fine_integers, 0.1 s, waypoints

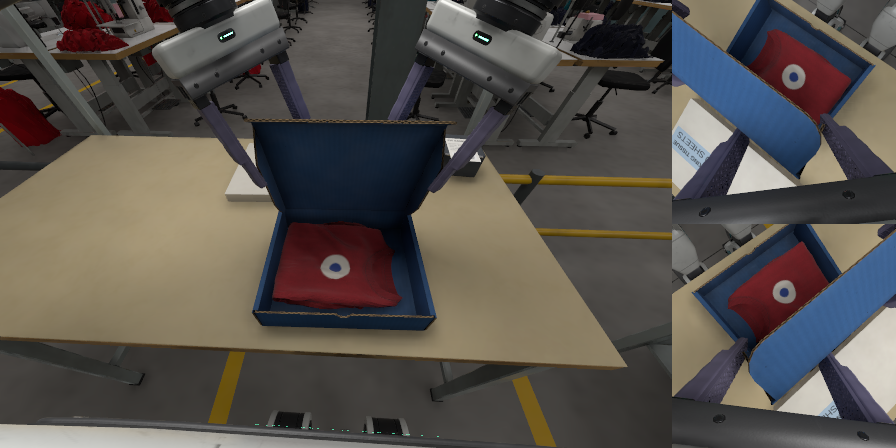R 455 -93 1054, -3 31 -95, 71 68 20, 90. L 453 97 1055, -3 -31 -95, -71 68 -20, 90. Base. Head 3 49. Camera 148 4 1258, 66 3 -75, 5 -100 0
45549,-9306,105436,-11259,-27449,-4149,9010,45302,9676,105475,11315,-27432,4229,9006,0,0,0,501,8497

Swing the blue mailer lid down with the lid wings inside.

47043,-9229,105440,-11052,-27503,-4247,8011,46858,9681,105479,11296,-27452,4298,8865,-1,1,0,523,8497
